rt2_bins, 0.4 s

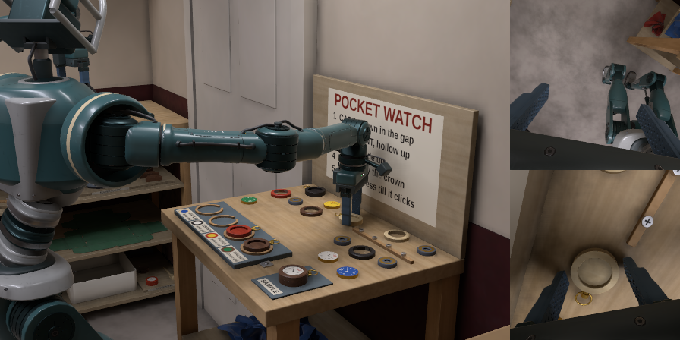R 605 -371 20, 0 0 -100, -94 -34 0, 69. L 264 322 289, 0 0 -100, 0 -100 0, 110. Base. Camera -551 -1231 564, 67 69 -29, 72 -70 -1

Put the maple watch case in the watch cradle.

0 128 128 126 128 128 128 148 128 128 128 128 128 128 0 128 128 128
